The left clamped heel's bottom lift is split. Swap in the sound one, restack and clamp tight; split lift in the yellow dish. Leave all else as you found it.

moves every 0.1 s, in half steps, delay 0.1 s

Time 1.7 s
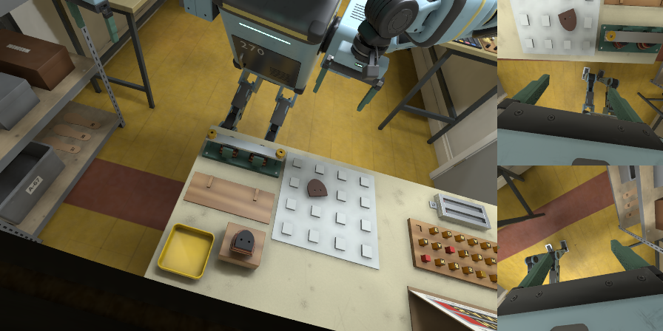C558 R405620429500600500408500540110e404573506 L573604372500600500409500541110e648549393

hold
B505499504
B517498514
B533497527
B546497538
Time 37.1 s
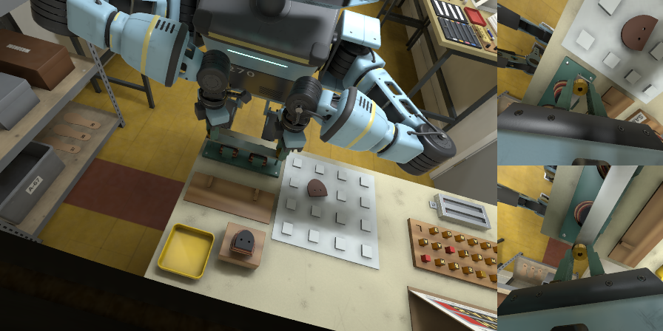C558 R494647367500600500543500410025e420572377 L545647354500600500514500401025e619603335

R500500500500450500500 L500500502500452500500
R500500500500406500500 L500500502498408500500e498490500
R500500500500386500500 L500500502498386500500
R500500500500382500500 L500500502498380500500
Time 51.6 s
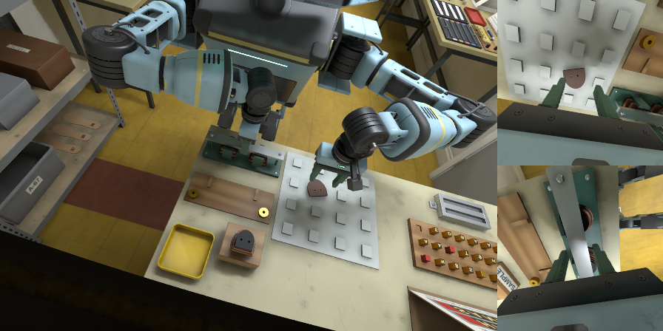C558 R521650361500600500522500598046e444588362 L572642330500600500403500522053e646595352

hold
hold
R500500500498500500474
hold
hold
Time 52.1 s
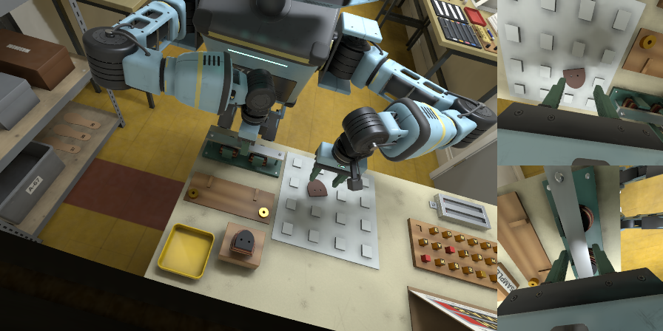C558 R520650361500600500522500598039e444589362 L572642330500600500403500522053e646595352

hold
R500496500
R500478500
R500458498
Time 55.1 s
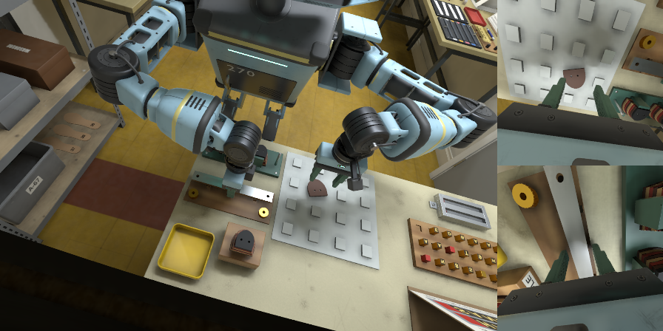C558 R514662332500600500522500598046e443599361 L572642330500600500403500522053e646595352

R498486502 L496500502
R494472506 L486500509
R483460513 L471498520
R461456526 L448496533
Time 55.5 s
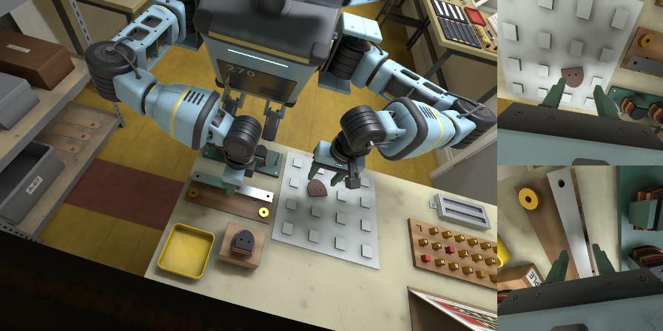C558 R513658333500600500522500598046e442597361 L570642332500600500403500522053e645595351

R444452541 L430494544
R431452552 L421494550
R423452558 L415494555e419480450
R421456560 L415496555e413476453
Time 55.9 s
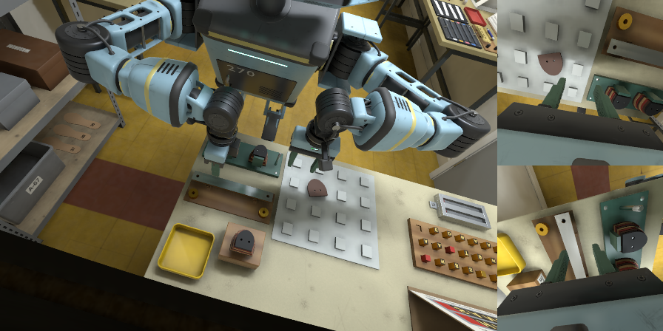C558 R500647342500600499522501598046e429591367 L555641342500600500403500522053e634593343

R419460561 L417498555498500500500
R421472560502500500500 L419500553
R423484560e424492568 L428500546
R427494554e434496568 L448504533
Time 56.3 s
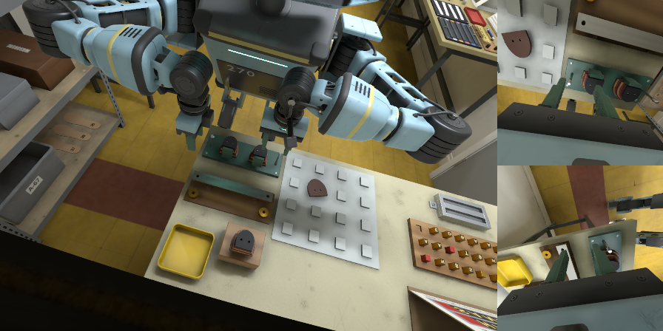C558 R482640356500600499522501598046e411588379 L537640354501600500403501522053e613589333

R439498547e445504561 L467512522
R458502532e462508544 L486522509
R475502517e481504525 L498522502
R490500507 L502512498
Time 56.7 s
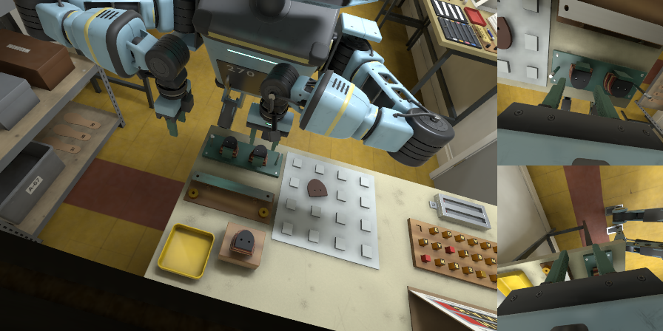C558 R470640364500600499522501598046e399588392 L531643358500600500403500522053e603590331

R498500502
hold
hold
L498514500
L498528500
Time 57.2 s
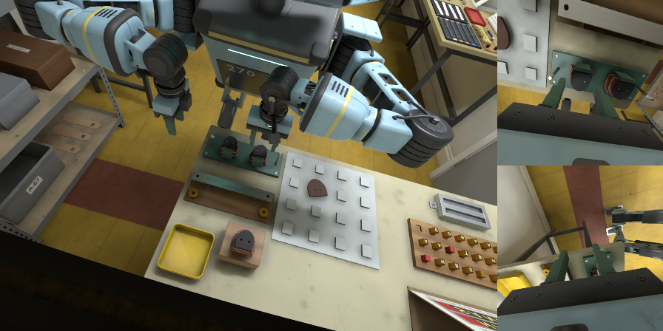C558 R470640365500600500522500598046e398588394 L531644358500600500403500522053e603590331

L500532502
L500526502
L500514500
hold
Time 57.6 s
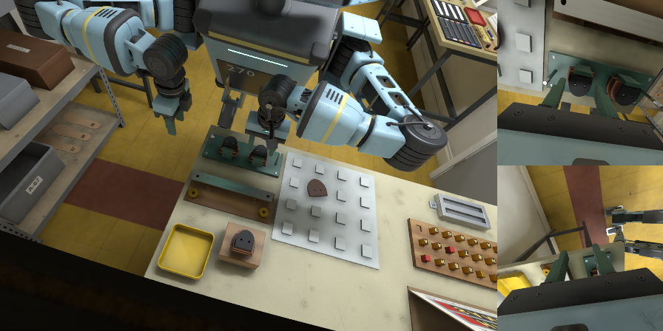C558 R470640365500600500522500598046e398588394 L531650358500600500403500522053e603594330

L500500500
hold
L500500500500500500481
hold
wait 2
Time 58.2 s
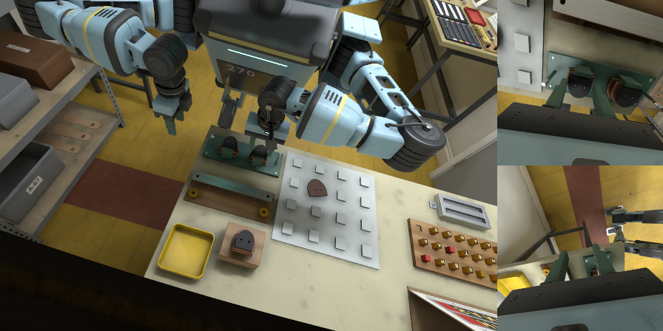C558 R470640365500600500522500598046e398588394 L531651358500600500403500522040e603594330

L500498500500500500491
L500482500
L502464496
L511462481
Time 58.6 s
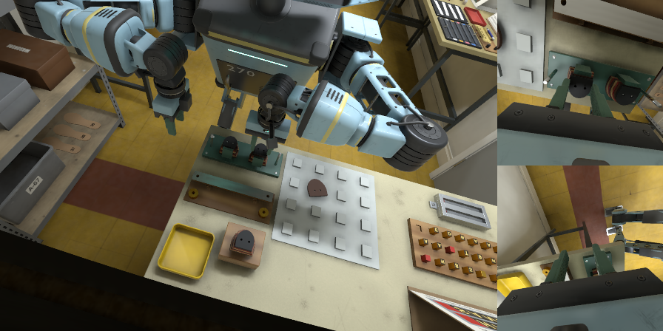C558 R470640365500600500522500598046e398588394 L531648358500600500403500522039e603594330

L524470465
L537484446
L546498431
L550512425e565508520
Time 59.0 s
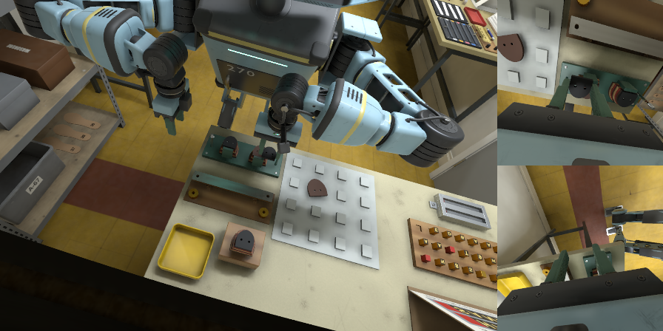C558 R470640365500600500522500598046e398588394 L537643349500600500403500522039e610591332

L552522425500500500500
L550532425
L550542425
L546546431
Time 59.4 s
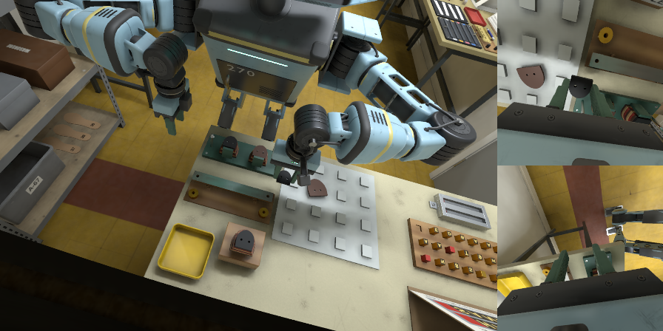C558 R470640365500600500522500598046e398588394 L548649332500600500403500522039e624595337

L539546446
L524542465
L511538481
L506528492
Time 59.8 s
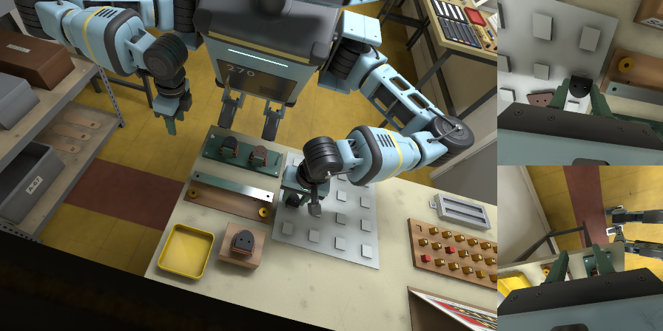C558 R470640365500600500522500598046e398588394 L555658321500600500403500522039e630600340

L502518498
hold
hold
L498502502502500500514
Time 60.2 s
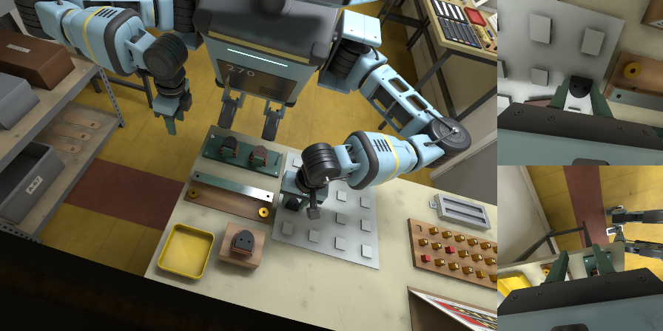C558 R470640365500600500522500598046e398588394 L555661321500600499402500522039e630602340

hold
hold
hold
L500498500
L500490500
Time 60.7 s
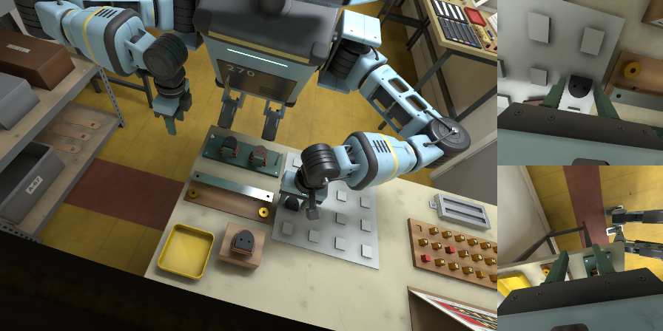C558 R470640365500600500522500598046e398588394 L555662321500600500403500522053e630602340

L500476500
L493454510e498474498
L481438527e490462495
L467438550
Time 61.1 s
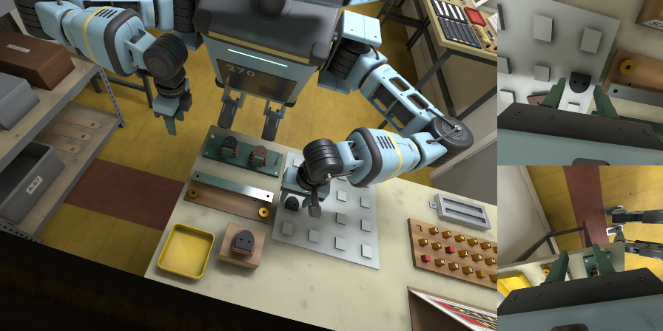C558 R470640365500600500522500598046e398588394 L554656322500600500402500522053e630600340

L452446569
L444466581500500500500
L441482587
L441494589500500500500
